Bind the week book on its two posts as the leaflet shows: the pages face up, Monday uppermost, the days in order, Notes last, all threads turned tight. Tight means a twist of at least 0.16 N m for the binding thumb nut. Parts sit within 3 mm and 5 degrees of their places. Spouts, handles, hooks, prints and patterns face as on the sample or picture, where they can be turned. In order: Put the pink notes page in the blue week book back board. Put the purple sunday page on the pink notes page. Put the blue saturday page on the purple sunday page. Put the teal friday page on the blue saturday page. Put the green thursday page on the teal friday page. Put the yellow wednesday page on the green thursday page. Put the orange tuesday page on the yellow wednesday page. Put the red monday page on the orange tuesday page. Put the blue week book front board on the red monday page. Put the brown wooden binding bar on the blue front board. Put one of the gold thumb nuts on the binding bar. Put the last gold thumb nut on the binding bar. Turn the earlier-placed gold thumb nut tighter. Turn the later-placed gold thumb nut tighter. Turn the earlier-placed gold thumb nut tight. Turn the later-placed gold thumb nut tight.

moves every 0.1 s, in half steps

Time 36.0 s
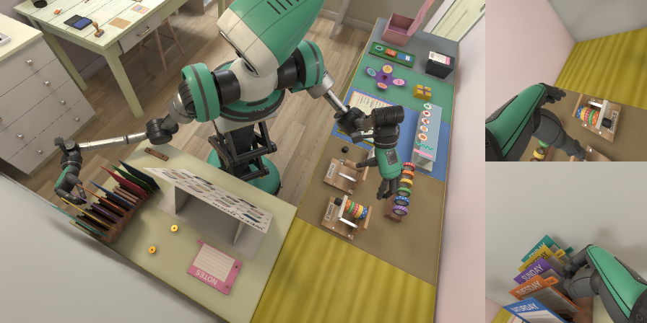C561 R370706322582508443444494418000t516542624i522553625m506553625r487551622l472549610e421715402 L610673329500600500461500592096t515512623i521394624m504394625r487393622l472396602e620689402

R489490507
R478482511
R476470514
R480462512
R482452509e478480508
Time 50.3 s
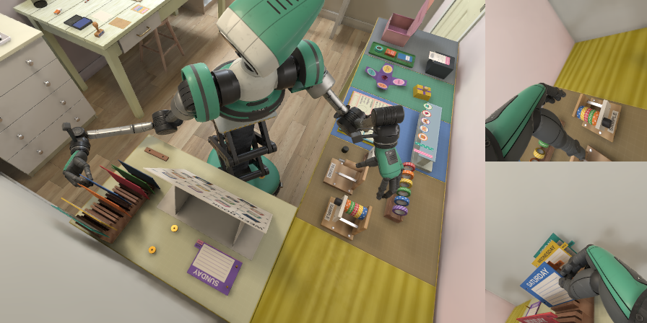C561 R372702338582499443443497418000t516542623i521553625m505552624r488551621l472550609e424715415 L610673329500600500461500592096t515512623i521394624m504394625r487393622l472396602e620689402

R479442532503508497500
R469440550506516492500
R482436547513520487500e505486553
R508436528517520486500
R544444487517512486500
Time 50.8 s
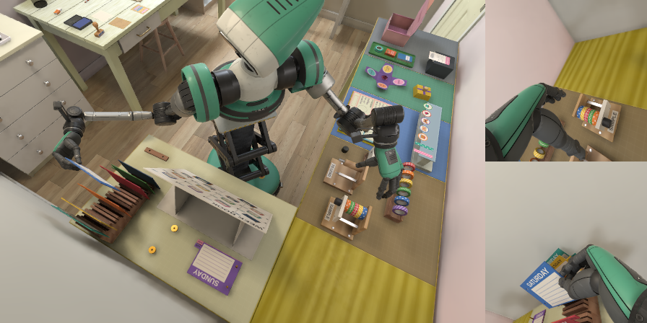C561 R368688347575499434434506425000t516542623i521553625m505552624r488550621l472550609e424712425 L610673329500600500461500592096t515512623i521394624m504394625r487393622l472396602e620689402

R571456452514504486500
R583466433512496489500
R585470430510494490500
R584472429510494490500
R584476429510494490500t503535479
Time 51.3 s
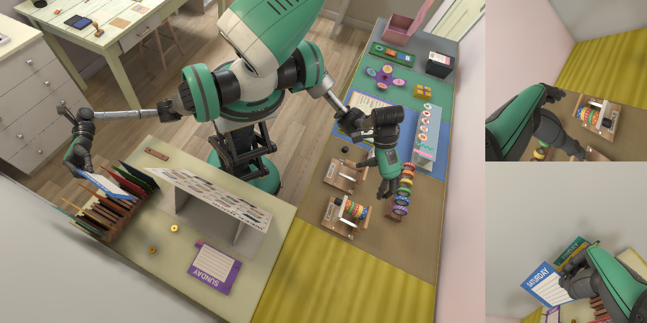C561 R389677331575500434435523427000t516542623i521553625m505552624r488550621l472550609e427712428 L610673329500600500461500592096t515512623i521394624m504394625r487393622l472396602e620689402

R585478430510492490500
R587482432513492490500
R589486433513492490500
R590490434514492489500
R593496440519490487500
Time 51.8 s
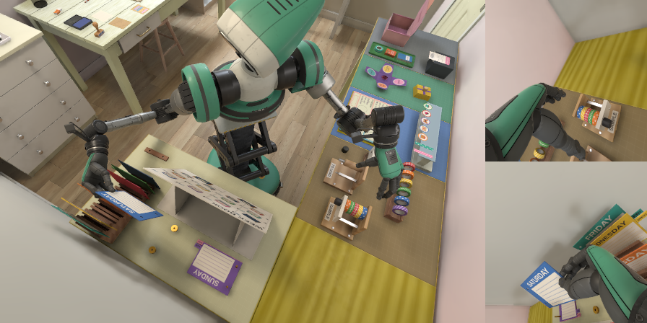C561 R411673314579500439443536426000t516542623i521553625m505552624r488550621l472550609e422710425 L610673329500600500461500592096t515512623i521394624m504394625r487393622l472396602e620689402

R594506445523490485500
R592520454525490482500
R584534460529492480500e467474483
R570550465532492480500
R556564466534494481500
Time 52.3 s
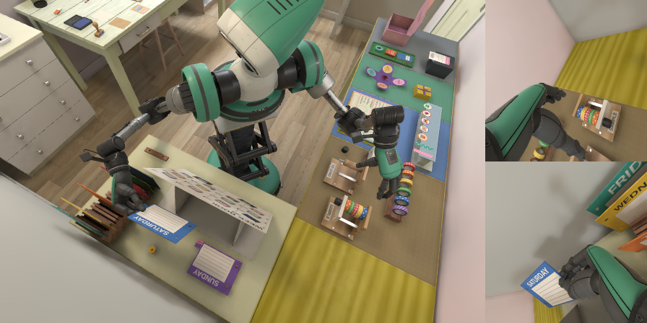C561 R434679302584500446457561433000t516542623i521553625m505552624r488550621l472550609e413704420 L610673329500600500461500592096t515512623i521394624m504394625r487393622l472396602e620689402

R544576461535494482500
R537582455535496482500
R533582450537496484500
R535580448537498486500
R541570450539498490500
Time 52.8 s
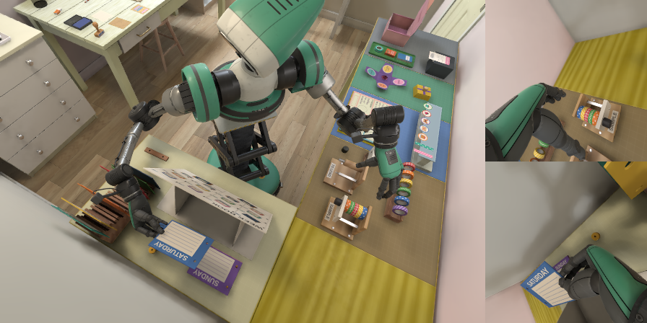C561 R444699290587503450471585455000t516542623i521553625m505552624r488550621l472550609e407700408 L610673329500600500461500592096t515512623i521394624m504394625r487393622l472396602e620689402

R550560455539500493500t502534480i497476487
R560544459538500498500
R568534465538500500500e474446414
R572526471537500502500
R569522476534500502500
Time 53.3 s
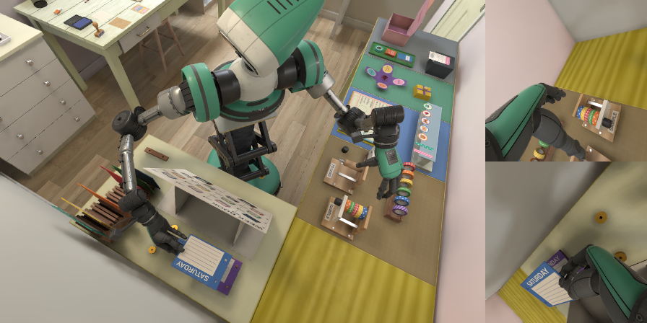C561 R460712280587517454474595486000t516542623i522553625m505552624r488550621l472550609e401689387 L610673329500600500461500592096t515512623i521394624m504394625r487393622l472396602e620689402

R552520483526502503500
R533518491516500503500
R515514497509500502500
hold
hold
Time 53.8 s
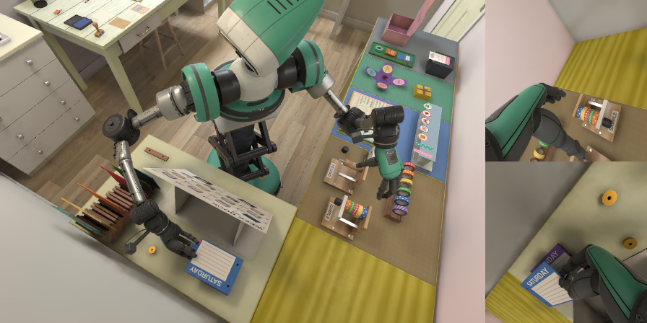C561 R468716278587525457472596499000t516542623i522553625m505552624r488550621l472550609e400681377 L610673329500600500461500592096t515512623i521394624m504394625r487393622l472396602e620689402

hold
R500506503498502499500
R500514503
R499518502499502502500
R497516500
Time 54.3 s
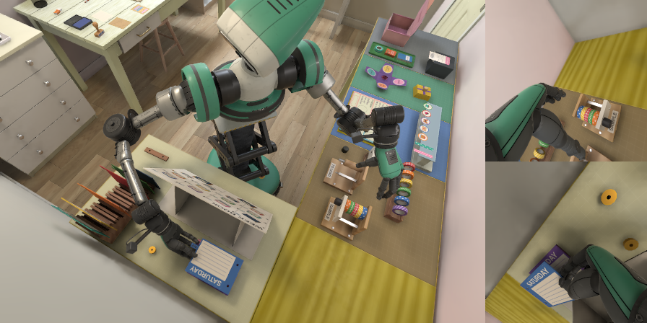C561 R468719278586525456472596499000t516542623i522553625m505552624r488550621l472550609e400682378 L610673329500600500461500592096t515512623i521394624m504394625r487393622l472396602e620689402

R499516502
R500516500
R500514500
R500510500
R500506500
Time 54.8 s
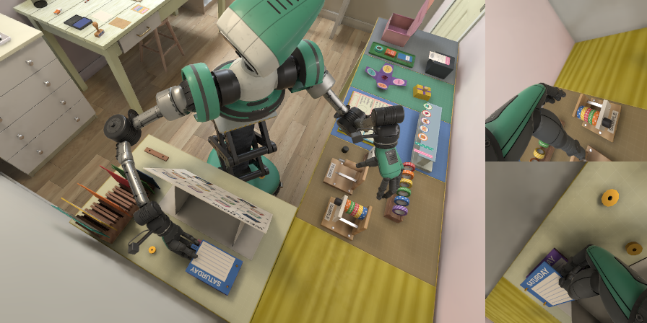C561 R468722278586525456471596499000t516542623i522553625m505552624r488550621l472550609e400683378 L610673329500600500461500592096t515512623i521394624m504394625r487393622l472396602e620689402

hold
hold
hold
R500500500502500501500t500518492i498487494m500495497r500498499
R500502500502500504500t501500500i500499500m500499500r500499500
R502504501502500504500t500499500i500501500m500501500r500501500l500501500
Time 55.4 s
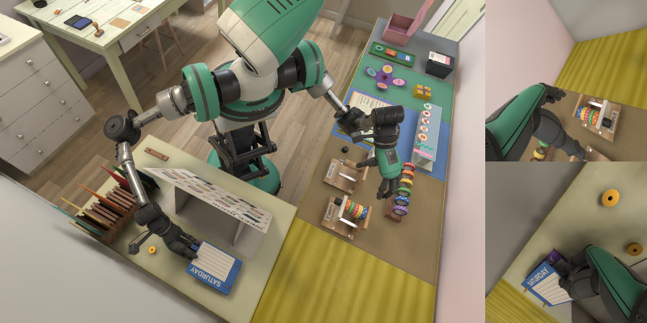C561 R468723278586527456470595500000t516540623i521554626m505552624r487550621l472550609e400682377 L610673329500600500461500592096t515512623i521394624m504394625r487393622l472396602e620689402

R502504501502500504500t500499500i501502500m500502500r500502500l500502500
R503504500503502505500t499499500i500502500m500503500r500503500l500503500
R501504498503502505500t500498500i500502500m500503500r500504500l500504500
R501504498503500505500t500497499i500504499m500503500r500504500l500504500
R500502500502500507500i500502500e497478487
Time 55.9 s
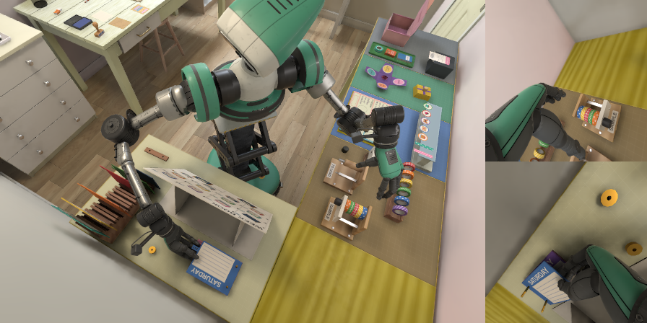C561 R468725278584531456466594502004t516537623i522557626m505556625r488555621l472555609e400679375 L610673329500600500461500592096t515512623i521394624m504394625r487393622l472396602e620689402

R503502500505500509500t500499500e498470480
R502502501507500514500
R496500502509500518500
R489500507509500518500
R476498514505500512500
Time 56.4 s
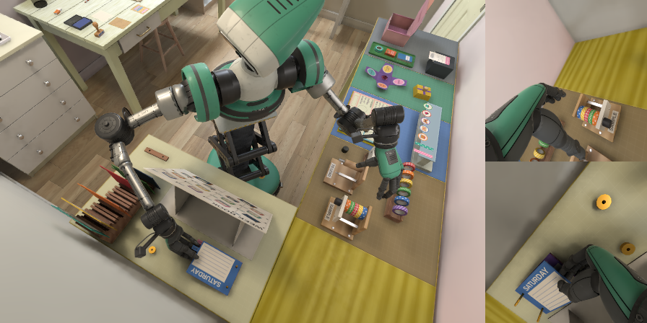C561 R468726278580543458456590507007t516536623i522559626m505557625r488556621l472556609e400671370 L610673329500600500461500592096t515512623i521394624m504394625r487393622l472396602e620689402

R464496519
R457490521
R459482518
R466470519501498498500i500501500m500501500r500501500l500501500
R471456520501494496500t499499500r500503500l500506500
